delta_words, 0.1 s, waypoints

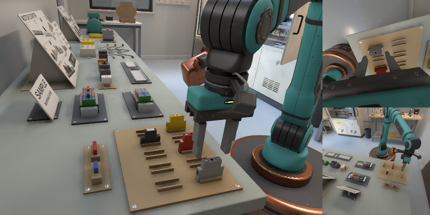R 110 242 351, 0 100 0, -96 0 -29, 50. Camera 312, 2 42 91, 100 -5 0

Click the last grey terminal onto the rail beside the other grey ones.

R down 25 tipaway 0
